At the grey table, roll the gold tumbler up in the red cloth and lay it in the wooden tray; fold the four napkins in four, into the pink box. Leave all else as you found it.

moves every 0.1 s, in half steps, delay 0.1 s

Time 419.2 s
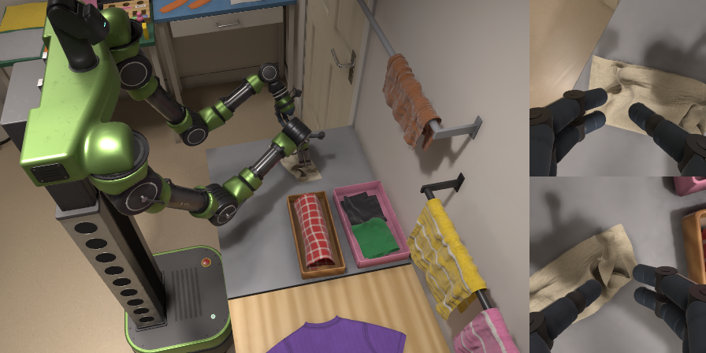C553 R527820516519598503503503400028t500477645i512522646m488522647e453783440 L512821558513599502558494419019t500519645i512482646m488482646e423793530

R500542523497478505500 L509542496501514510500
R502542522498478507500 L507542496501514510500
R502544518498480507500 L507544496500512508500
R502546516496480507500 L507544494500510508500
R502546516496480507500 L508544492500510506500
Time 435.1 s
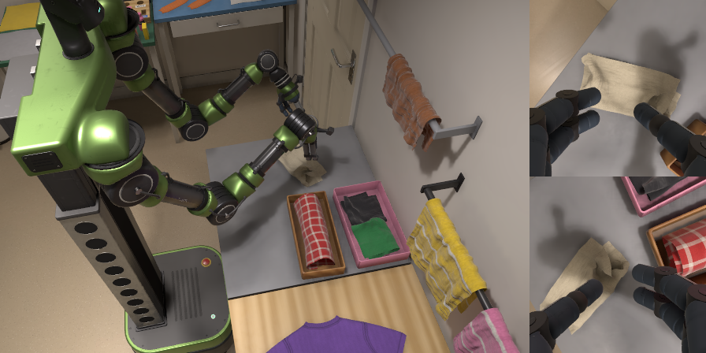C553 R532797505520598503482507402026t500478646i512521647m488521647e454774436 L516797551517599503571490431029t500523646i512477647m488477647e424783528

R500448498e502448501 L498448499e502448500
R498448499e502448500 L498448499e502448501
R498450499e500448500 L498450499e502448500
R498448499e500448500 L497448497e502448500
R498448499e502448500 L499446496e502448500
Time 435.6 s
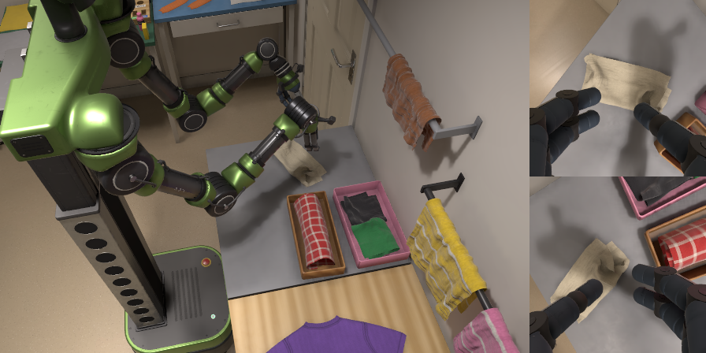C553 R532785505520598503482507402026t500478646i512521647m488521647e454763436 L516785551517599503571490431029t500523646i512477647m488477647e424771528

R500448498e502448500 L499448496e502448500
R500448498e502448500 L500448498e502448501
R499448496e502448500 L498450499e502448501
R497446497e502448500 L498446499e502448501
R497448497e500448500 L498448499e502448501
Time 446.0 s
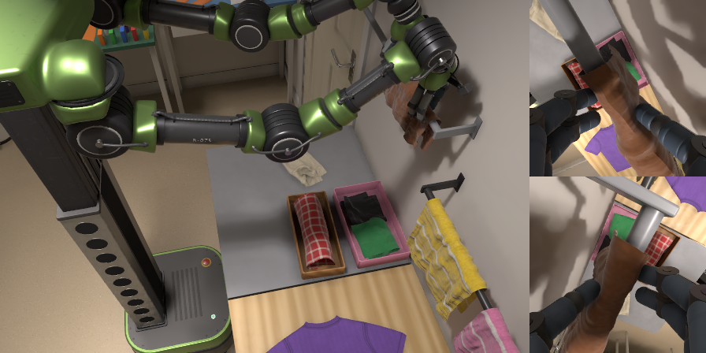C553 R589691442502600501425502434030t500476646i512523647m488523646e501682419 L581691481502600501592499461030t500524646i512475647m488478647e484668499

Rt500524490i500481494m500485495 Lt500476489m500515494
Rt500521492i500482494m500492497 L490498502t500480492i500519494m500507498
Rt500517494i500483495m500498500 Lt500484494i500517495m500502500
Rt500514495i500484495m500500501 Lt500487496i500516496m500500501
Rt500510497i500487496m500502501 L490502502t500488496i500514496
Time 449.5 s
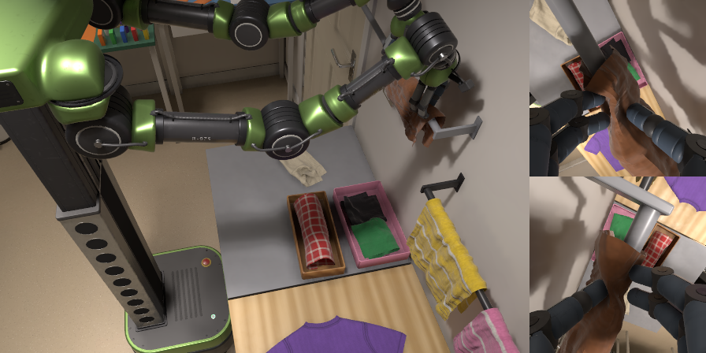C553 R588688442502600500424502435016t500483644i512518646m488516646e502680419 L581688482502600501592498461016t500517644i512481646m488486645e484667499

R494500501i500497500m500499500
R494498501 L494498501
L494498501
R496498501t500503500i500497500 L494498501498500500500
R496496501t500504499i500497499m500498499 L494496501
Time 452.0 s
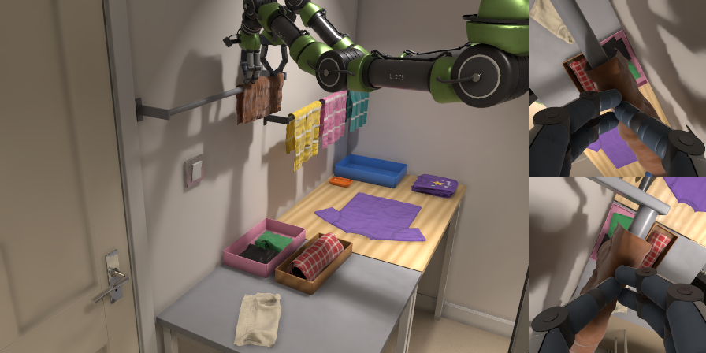C522 R507573670499600501600501501000t500495646i512506647m488505647e587565632 L487573636499600501456498590000t500506645i512495647m488494646e549552559

Rt500505497i500496498m500495498 Lt500489494i500509496m500509496
Rt500512494i500491496m500490495 Lt500497498i500503499m500503499
Rt500517491i500487493m500486493 Lt500500501i500501500m500500501
Rt500517491m500486493 Lt500499500i500501500
Li500501500m500501500
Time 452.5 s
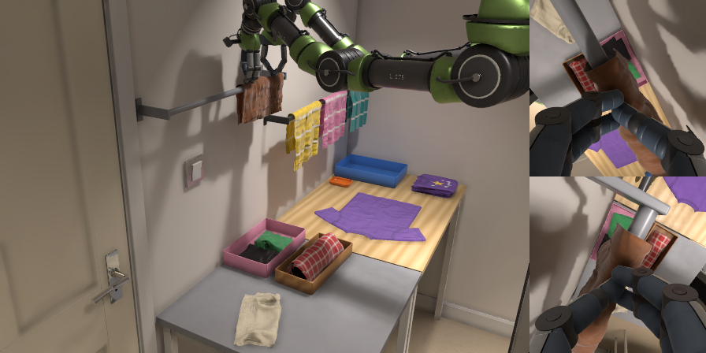C522 R507573670499600501600501501000t500497645i512503647m488503647e587565632 L487573636499600501456498590000t500504644i512496646m488496646e549552559

Lt500498499
hold
hold
hold
hold
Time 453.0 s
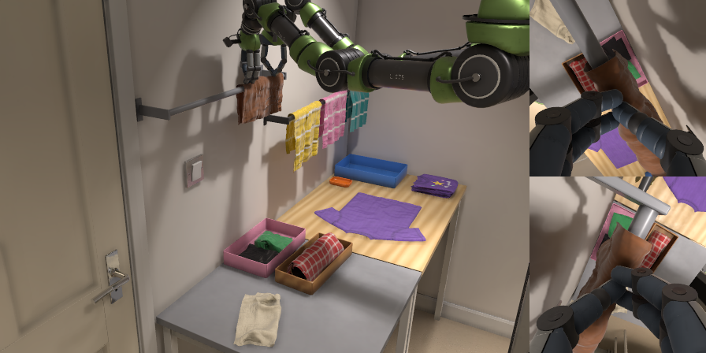C522 R507573670499600501600501501000t500498645i512503647m488503647e587565632 L487573636499600501456498590000t500504645i512496646m488496646e549552559

hold
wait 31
Rt500511494i500492496m500491495 Lt500502500i500498500m500498500
Rt500493499i500508499m500508499 L503496495t500514502i500486501m500486501
R502496497t500473501i500526501m500521500 Lt500522501i500476501m500476501
Rt500468501i500532500m500526500 Lt500525500i500472500m500472500
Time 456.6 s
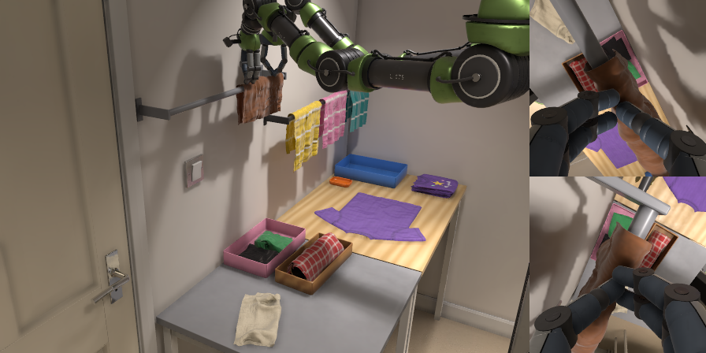C522 R507573670499600501600501501000t500496644i512506646m488505646e587565632 L487572636499600501456498590004t500511646i512490647m488490647e549552559

R503494495t500473501m500524501 Lt500522499i500479499m500479499
Rt500484499m500518500 L503496495
hold
R502496497
R502496497t500499500 L503496495i500499500
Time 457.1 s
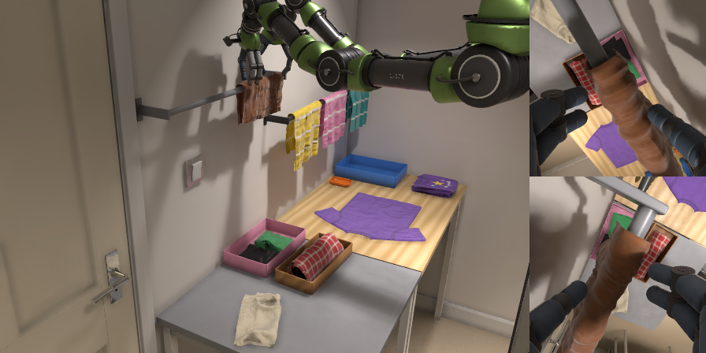C522 R507572670499600501600501501054t500463645i512536646m488534647e587565632 L487572636499600501456498590054t500536645i512465646m488465646e549551559

hold
R502496497
R503496495500502500500 L502496494
hold
R503496495
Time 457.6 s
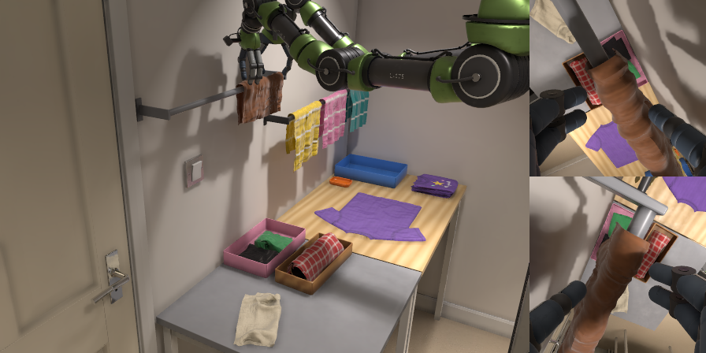C522 R507572670499600501600501501056t500463645i512536646m488536647e587564632 L487572636499600501456498590055t500537645i512465646m488464646e549551559

R502496497 L503496495
hold
R502500497 L503500495
R502504497 L503506495
R502510497 L503512495
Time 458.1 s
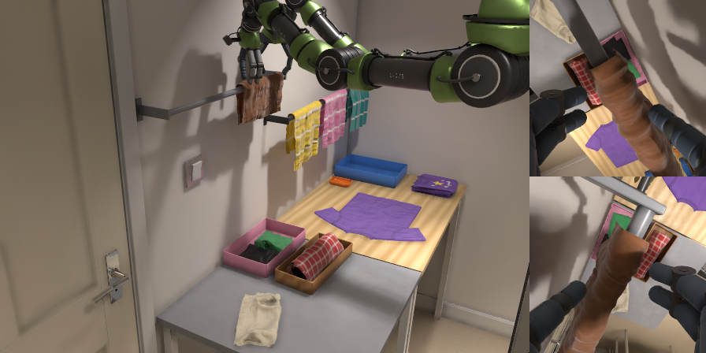C522 R507572670499600501600501500056t500463645i512536646m488536647e587564632 L487571636499600501456498590055t500537645i512465646m488464646e549551559

R501514496 L503514495
R501516496 L503518495
R501518496 L502518494
R502518497 L501518496
R502518497 L501516496
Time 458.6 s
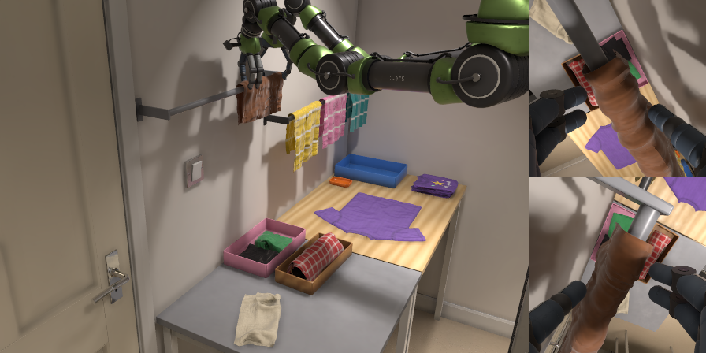C522 R507575670499600501600501500056t500463645i512536646m488536647e587566632 L487575636499600501456498590055t500537645i512465646m488464646e549554559

R502514497 L503514495
R502510497 L503512495
hold
hold
hold
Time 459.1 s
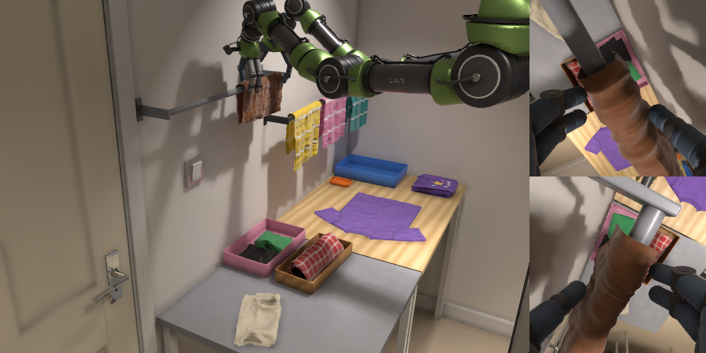C522 R507578671499600501600501500056t500463645i512536646m488536647e588569632 L487578636499600501456498590055t500537645i512465646m488464646e549556559

Rt500504500i500496500m500496500 Lt500496500i500504500m500504500
Rt500512500i500488500m500488500 Lt500488500i500512500m500512500
R501498496502500501500t500512500m500488500 Lt500488500
Rt500512500i500488500m500488500 L501498496499500502500t500488500i500512500m500512500
Rt500504499i500497499m500497499 Lt500494498i500505499m500504499
Rt500512496i500491497m500491497 Lt500484495i500512497m500512497
Rt500503499i500498499m500497499 L502498497t500475489i500521493m500518494
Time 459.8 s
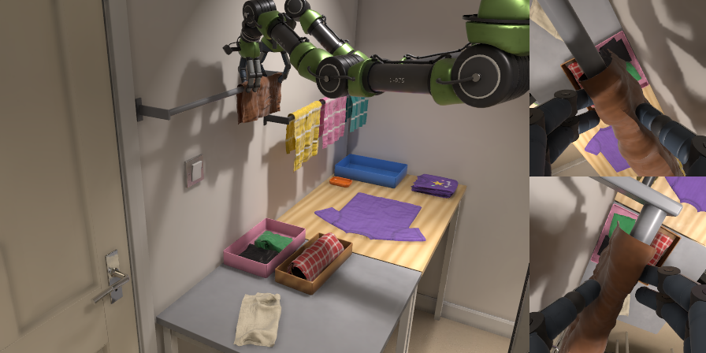C522 R506578670498600501600502500030t500476645i512524647m488523647e588569631 L487578636498600501456499590031t500525645i512475647m488477646e549555559

Rt500512496i500490498m500491498 Lt500474489i500522492m500518494
R502498497t500520492i500482495m500486496 Li500523492
R502498497t500524489i500478493m500484494 Lt500478491m500508497
Rt500523490 Lt500480492i500522493m500507498
Rt500520492i500479494m500492497 Li500521493m500506498
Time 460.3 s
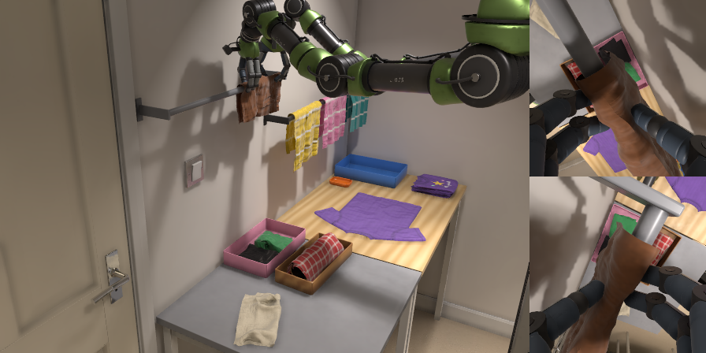C522 R506578671498600501600502500020t500481643i512525646m488512643e588569631 L486578636498600501455499589021t500520644i512475647m488488643e549555559

Rt500518493i500480494m500493497 Lt500481493i500520494
Rt500516494i500481495m500494498 Lt500482493m500505498
Rt500515495i500482495 Li500519494
Rt500514495i500483495m500495498 Lt500483494m500504499
R503500495t500513496m500496499
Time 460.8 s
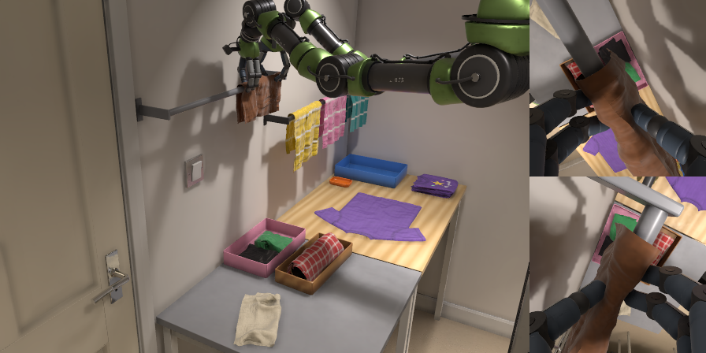C522 R506578671498600501600502499020t500481643i512525647m488512644e588569631 L486578636498600501454499589022t500520644i512475647m488488643e549555559

Rt500512496i500484496 Li500518495
Rt500511497i500485496m500497499 Lt500484495
Lm500503499
Rt500510497i500486496m500498499 Lt500485495
Rt500509498i500487497m500499500 Lt500486495i500517495
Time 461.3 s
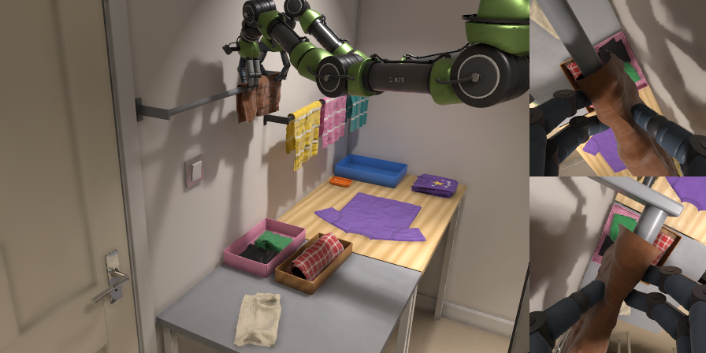C522 R506578671498600501600502499020t500481644i512525647m488512644e588569631 L486578636498600501455499589022t500520644i512474647m488488643e549555559

L505498493t500487496i500516496m500502500
Rt500508498 Lt500488496i500515496m500501500
Ri500488497m500499500 Lt500489497
Rt500507498i500489497m500501500 Lt500490497i500514496m500500501
Rt500505499i500490498 Lm500499500
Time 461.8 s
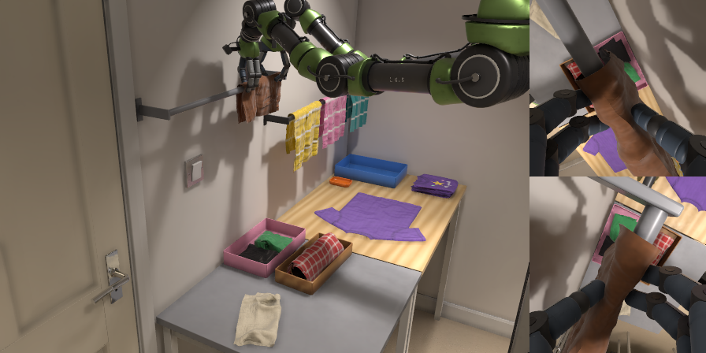C522 R506578671498600501600502499021t500481644i512525647m488513644e588569631 L486578636498600501455499589022t500520644i512474647m488488644e549555559

Rm500502501 Lt500491497i500513496
Rt500504499i500491498 Lt500491498i500512497m500499500
Lt500492498
Rt500504499 Lt500491498
Rt500504499i500492498m500501500
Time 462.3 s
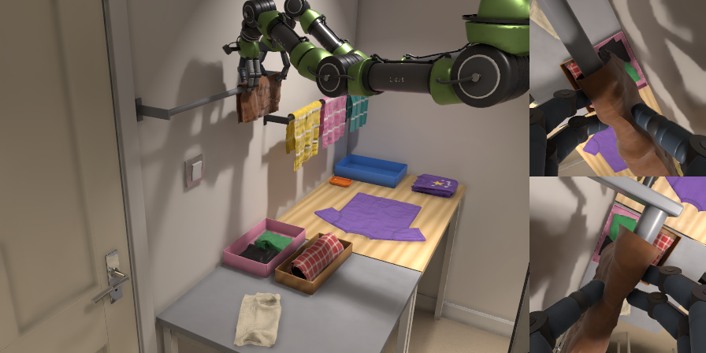C522 R506578671498600501600502500022t500480644i512525647m488514645e588569631 L486578636498600501455498589023t500521645i512474647m488487644e549555559

Lt500492497
Rt500503499m500502500 Lm500499500
Lt500493498i500511497
Rt500505499m500501500
Rt500507498i500490498m500498500 Lt500491498i500513497m500501500
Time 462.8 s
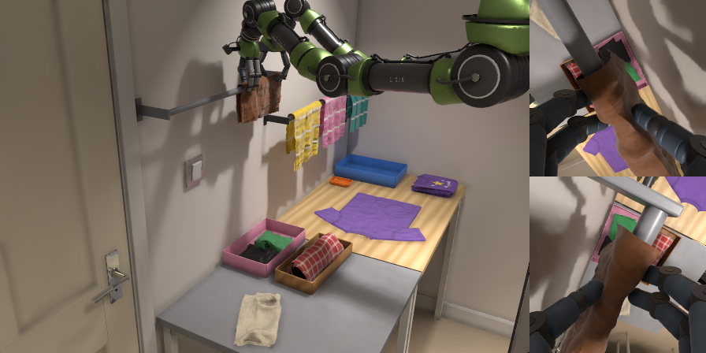C522 R506578671498600501600502500024t500480645i512525647m488516645e588569631 L486578636498600501455499589024t500521645i512474647m488486644e549555559

Rt500509497i500489497m500496499 Lt500490497
hold
Rt500508498 Lt500491497
Rt500507498i500490498m500501500 Lt500492498i500512497m500499500
Rt500506499 Lt500493498i500511497
Rt500507498m500501500 Lt500492498i500512497
R503498495t500513495i500484495m500495498 L505498493t500485495i500517495m500505499
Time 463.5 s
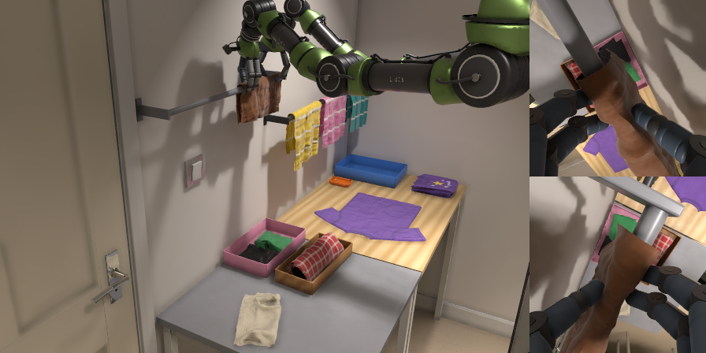C522 R506578671498600501600502500022t500480645i512525647m488514645e588569631 L486578636498600501455499589023t500521645i512474648m488486644e549555559

R503496495t500519492i500480494m500490497 L505496493t500480492i500522493m500509497
Rt500519492m500490497
Ri500479493m500492497 L505494493t500480492m500507497
R503494495
R506492495500496500500 L505492493
